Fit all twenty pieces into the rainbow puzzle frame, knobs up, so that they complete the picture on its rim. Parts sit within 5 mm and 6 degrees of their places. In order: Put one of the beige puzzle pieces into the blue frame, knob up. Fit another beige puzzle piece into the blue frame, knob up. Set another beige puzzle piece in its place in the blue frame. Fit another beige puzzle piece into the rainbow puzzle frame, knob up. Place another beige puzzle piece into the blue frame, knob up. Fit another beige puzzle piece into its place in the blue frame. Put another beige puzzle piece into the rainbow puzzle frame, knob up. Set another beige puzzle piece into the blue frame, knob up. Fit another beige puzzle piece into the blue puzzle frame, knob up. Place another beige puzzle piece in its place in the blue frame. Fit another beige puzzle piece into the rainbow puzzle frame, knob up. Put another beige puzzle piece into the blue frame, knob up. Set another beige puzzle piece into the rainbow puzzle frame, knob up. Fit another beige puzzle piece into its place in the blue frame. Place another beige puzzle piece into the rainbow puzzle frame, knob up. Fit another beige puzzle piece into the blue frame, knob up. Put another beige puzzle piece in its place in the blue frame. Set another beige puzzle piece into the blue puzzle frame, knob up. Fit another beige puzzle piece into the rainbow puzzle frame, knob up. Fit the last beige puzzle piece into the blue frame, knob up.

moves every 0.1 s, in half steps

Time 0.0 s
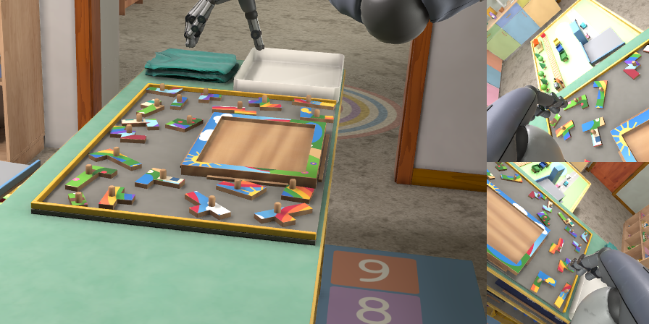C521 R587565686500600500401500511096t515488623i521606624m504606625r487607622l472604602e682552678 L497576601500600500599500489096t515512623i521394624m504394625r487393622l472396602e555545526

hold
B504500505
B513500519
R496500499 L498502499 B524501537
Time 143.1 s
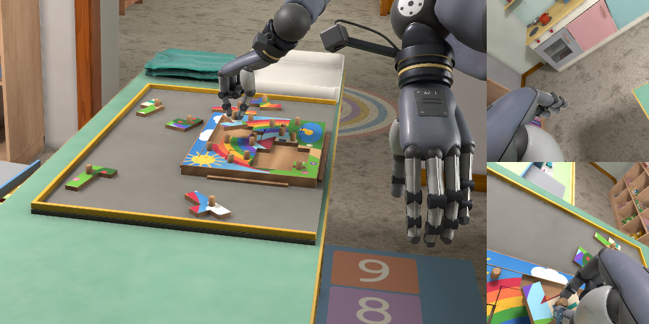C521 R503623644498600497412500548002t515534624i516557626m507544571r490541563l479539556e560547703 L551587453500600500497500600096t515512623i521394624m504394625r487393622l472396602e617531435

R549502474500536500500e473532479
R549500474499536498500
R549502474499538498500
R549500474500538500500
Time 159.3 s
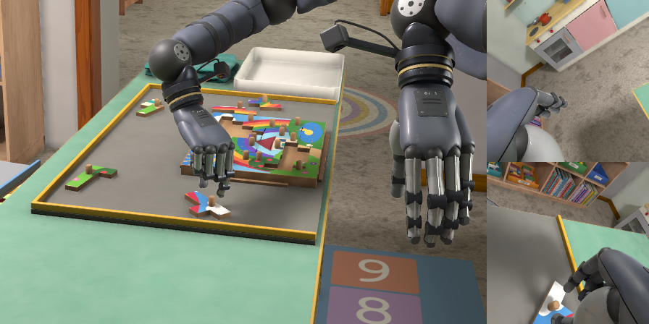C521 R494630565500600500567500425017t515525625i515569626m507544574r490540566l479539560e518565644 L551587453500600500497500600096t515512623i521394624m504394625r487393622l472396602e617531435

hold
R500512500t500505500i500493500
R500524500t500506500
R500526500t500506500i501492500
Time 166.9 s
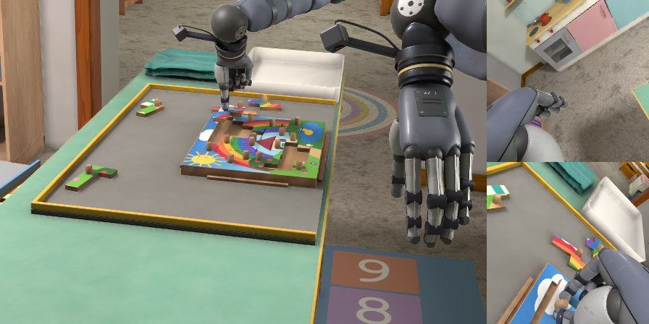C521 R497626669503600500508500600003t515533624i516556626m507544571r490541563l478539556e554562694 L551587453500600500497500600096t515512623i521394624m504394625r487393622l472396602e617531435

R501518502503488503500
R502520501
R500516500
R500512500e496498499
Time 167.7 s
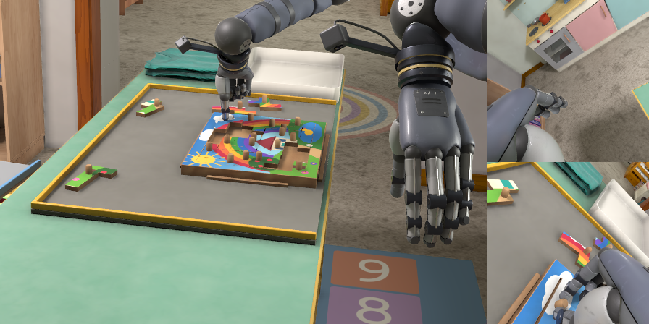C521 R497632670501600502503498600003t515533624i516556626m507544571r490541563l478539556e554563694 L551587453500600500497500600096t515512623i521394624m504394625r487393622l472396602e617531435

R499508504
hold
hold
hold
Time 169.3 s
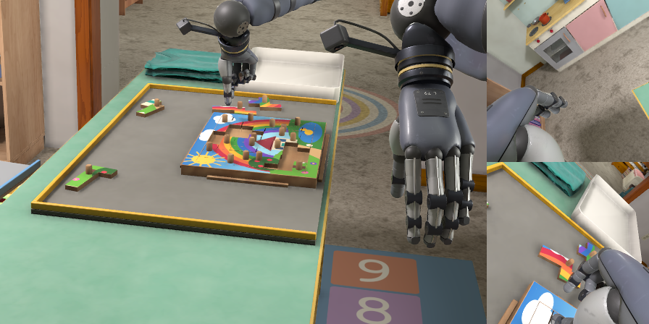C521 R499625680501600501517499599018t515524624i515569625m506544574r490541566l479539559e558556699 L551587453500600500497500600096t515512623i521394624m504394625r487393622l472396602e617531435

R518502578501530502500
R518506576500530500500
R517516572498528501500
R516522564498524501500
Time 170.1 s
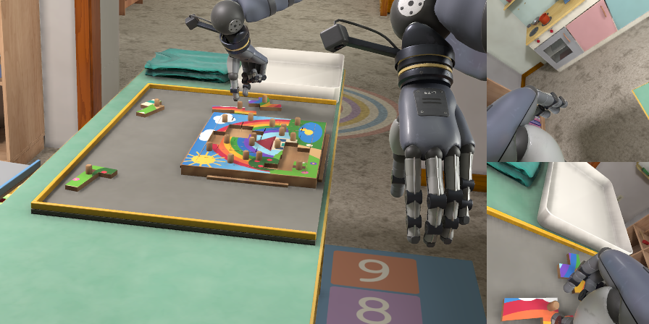C521 R505630704500600499547500588017t515525624i515569625m506544574r490540566l479539559e563551703 L551587453500600500497500600096t515512623i521394624m504394625r487393622l472396602e617531435

hold
hold
R499512498t500505500i500495500
R499524498
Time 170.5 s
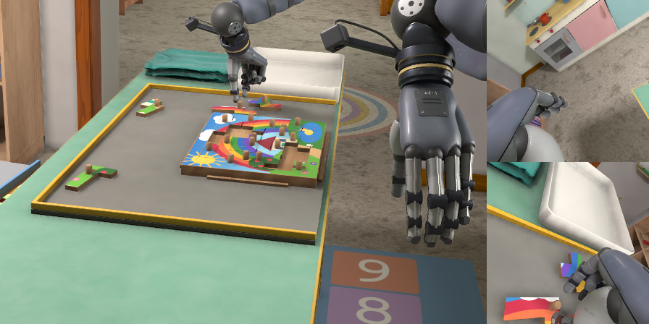C521 R504632704500600500547500588013t515527625i515567626m506544574r490540566l479539559e563551702 L551587453500600500497500600096t515512623i521394624m504394625r487393622l472396602e617531435

R502526499t500505500i500495500
R502520501t500505500i500495500
R500512500t500504500i500495500
Rt500505500i500494500
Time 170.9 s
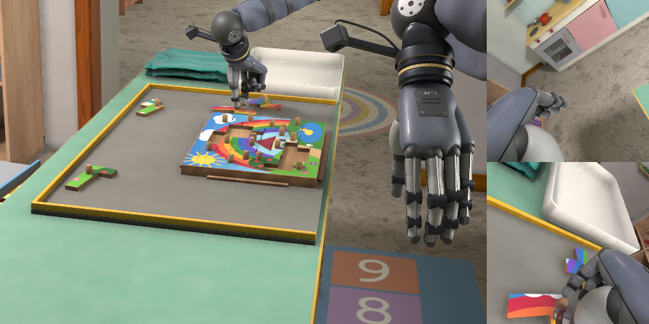C521 R505636704500600500547500588005t515533625i515561626m506544574r490540566l479539559e562554701 L551587453500600500497500600096t515512623i521394624m504394625r487393622l472396602e617531435

Rt500505500i501494500
Rt500505500i501494500
Rt500503499i500497499
Rt501504498i501496498m500499498r500501498l500500498
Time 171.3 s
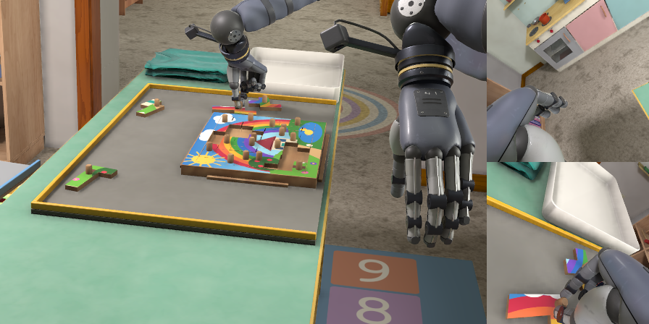C521 R505636704500600500547500588002t515535625i516558626m506544574r490540566l479539559e562554701 L551587453500600500497500600096t515512623i521394624m504394625r487393622l472396602e617531435

Rm500500497r500500497
R500492500t500503499r500500497l500500498
R500480500i500497499m500500498r500500498l500501498
R499466496501498502500
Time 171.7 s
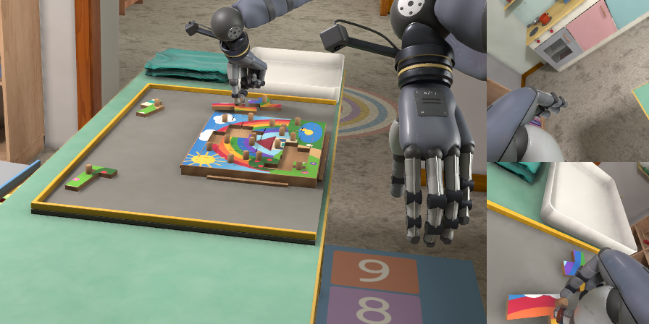C521 R504633704500600500547500588002t515534624i516558625m506544571r490540562l478540556e563553702 L551587453500600500497500600096t515512623i521394624m504394625r487393622l472396602e617531435

R499456490500494500500i500498499
R496454480500486500500
R493460469499476502500t501503499
R493472460499470502500i500498500
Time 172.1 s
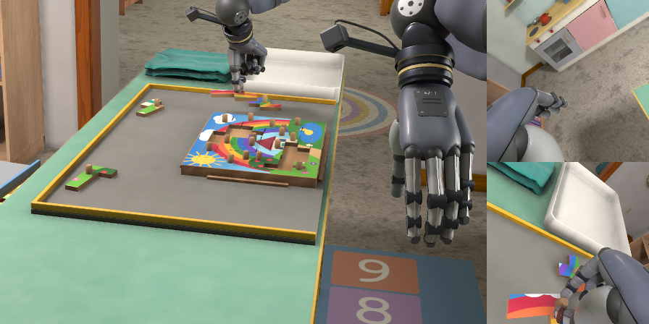C521 R503624699499600500535501594002t515534624i516558625m506544570r490540562l478540556e564547704 L551587453500600500497500600096t515512623i521394624m504394625r487393622l472396602e617531435

R491486455496466501500l501499501
R491494453496464501500
R491500453496462501500
R491502453497462503500
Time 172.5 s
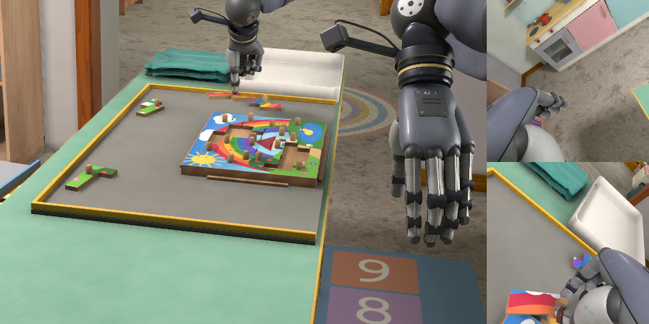C521 R501623688498600497507503600002t516535624i516559626m506544570r490540562l479539557e565546704 L551587453500600500497500600096t515512623i521394624m504394625r487393622l472396602e617531435

R490500451497464503500
R490500451496464501500
R491500453496464501500
R491500453496464501500t499502500r500500501e496498499
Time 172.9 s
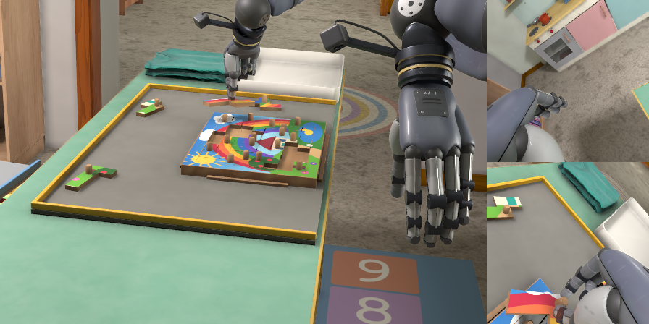C521 R499623678498600494480506598002t516535624i516559626m506544570r490540562l479539557e564547704 L551587453500600500497500600096t515512623i521394624m504394625r487393622l472396602e617531435

R491500453496464501500e493498498
R489498453496464501500
R489500453496464501500t500503499
R488500451496462501500
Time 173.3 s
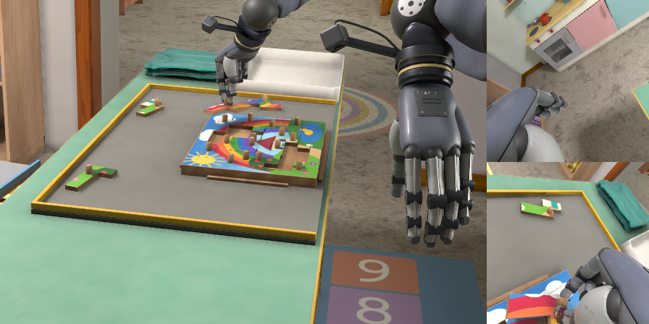C521 R497623667500600491453508588002t515535625i516559626m506544570r490540563l479539557e563548704 L551587453500600500497500600096t515512623i521394624m504394625r487393622l472396602e617531435

R490500451496462499500
R490500451496464499500
R489500453498464499500
R490504457498466499500
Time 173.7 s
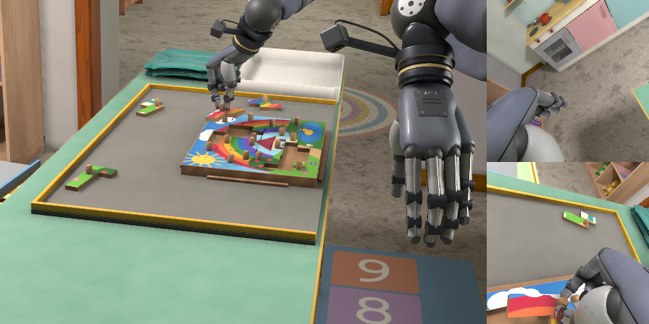C521 R495623656504599490431510572002t515535624i516559626m506544570r490540563l479539557e562550703 L551587453500600500497500600096t515512623i521394624m504394625r487393622l472396602e617531435

R493508460496470499500
R494512471498478501500
R495510483498488501500
R498506492498494501500
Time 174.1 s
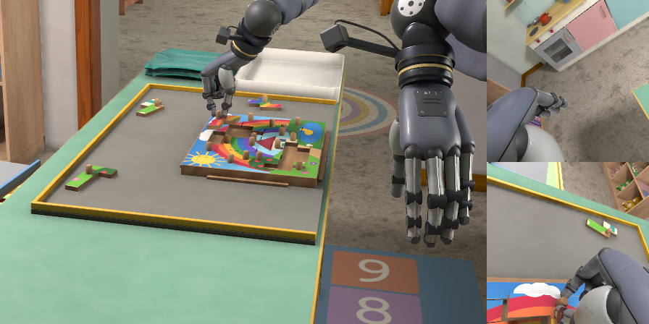C521 R493625651506599488422512561002t515535624i516559626m506544570r490540563l479539557e561553701 L551587453500600500497500600096t515512623i521394624m504394625r487393622l472396602e617531435

hold
hold
hold
R502508499502500499500
R502518499
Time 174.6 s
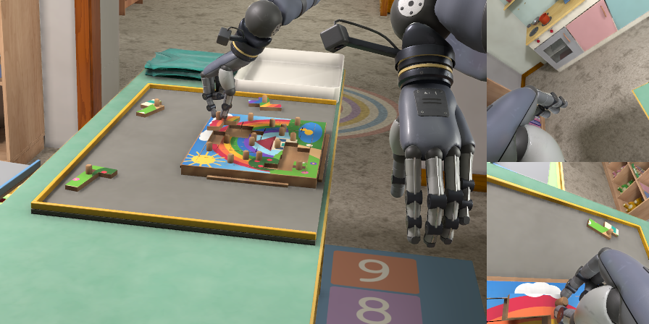C521 R494626651506599489421511560002t515535624i516559626m506544570r490540563l479539557e561553701 L551587453500600500497500600096t515512623i521394624m504394625r487393622l472396602e617531435

R500520500
R500516500
R500514500
R500514500
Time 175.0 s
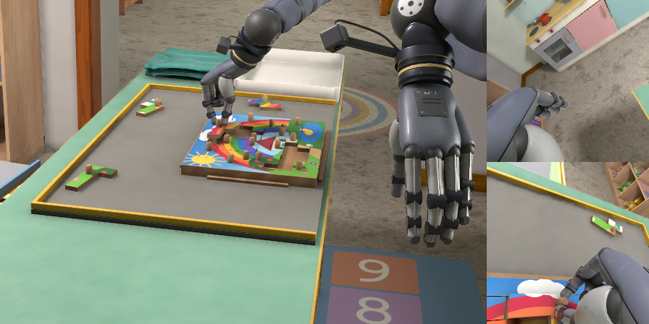C521 R494630651506599489421511560002t515535624i516559626m506544570r490540563l479539557e561555700 L551587453500600500497500600096t515512623i521394624m504394625r487393622l472396602e617531435

R499508502
R497502505
R497500505
hold
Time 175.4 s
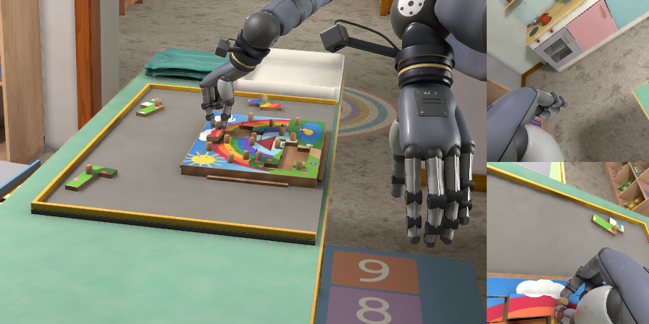C521 R493631651506599489421511560002t515535624i516559626m506544570r490540563l479539557e561555700 L551587453500600500497500600096t515512623i521394624m504394625r487393622l472396602e617531435

R500504500t501502500i500497499
R500510500502500499500
R501510498507500502500
R503504495510500507500
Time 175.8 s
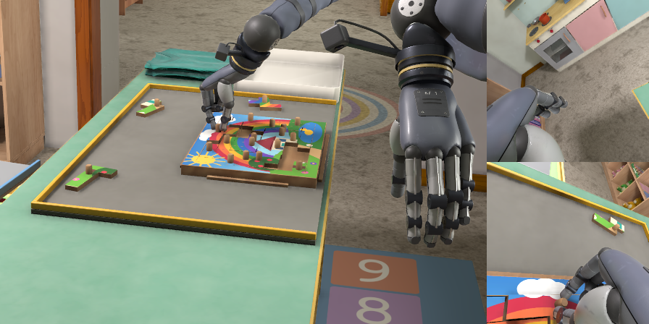C521 R493632651505599491421509561002t515533625i516558625m506544570r490540563l479539557e560557700 L551587453500600500497500600096t515512623i521394624m504394625r487393622l472396602e617531435

R502502493513500511500
R502502493511500509500t501503499
R503502495508500506500
hold
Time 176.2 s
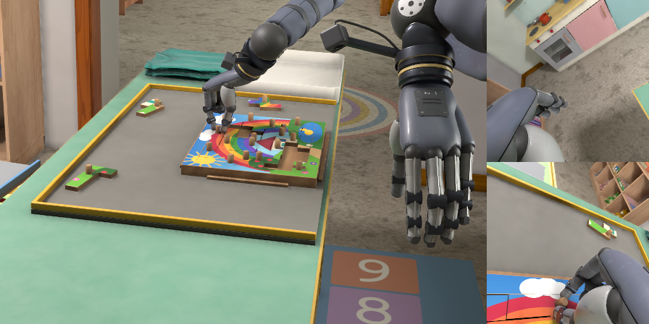C521 R494633650499600500421499561002t515534625i516558625m506544570r490540563l479539557e560560698 L551587453500600500497500600096t515512623i521394624m504394625r487393622l472396602e617531435

R500500500500500500500
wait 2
R500500500
Ri500499499
R500502500t500501500i500499500
Rt500499500i500501500
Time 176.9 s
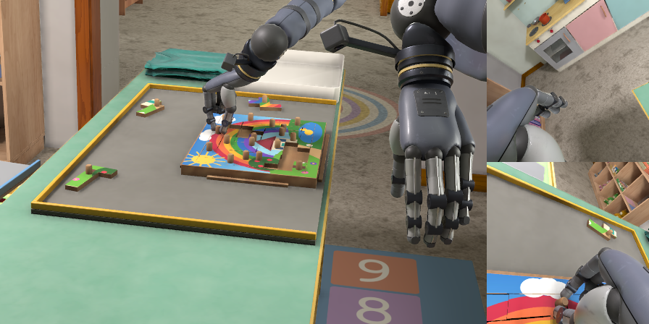C521 R494633650499600500421499561003t515533625i516559626m506544570r490540563l479539557e560560698 L551587453500600500497500600096t515512623i521394624m504394625r487393622l472396602e617531435

R500500500t500498500i500502500
R500498500t500496500i499504500
R500490500t500495500i499505500
R500478500t500493500i499509500m500500502r500500501l500500501
R503470503500502500500r500500502l500500502
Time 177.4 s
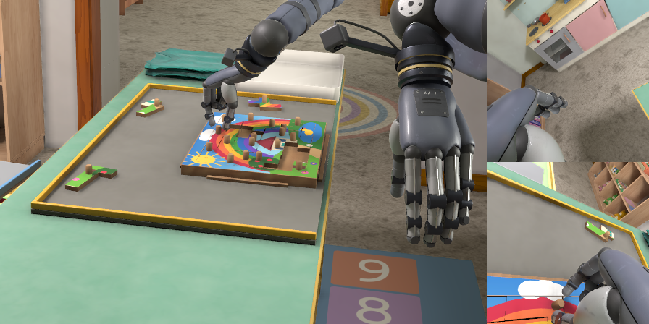C521 R494630650499600500421499561013t515527625i515565625m506544571r490540564l479539558e560559698 L551587453500600500497500600096t515512623i521394624m504394625r487393622l472396602e617531435

R504466507500506500500m500500502
R505472517500514500500m500500502r500500502
R508482527500524500500l500500501
R514492535500532500500
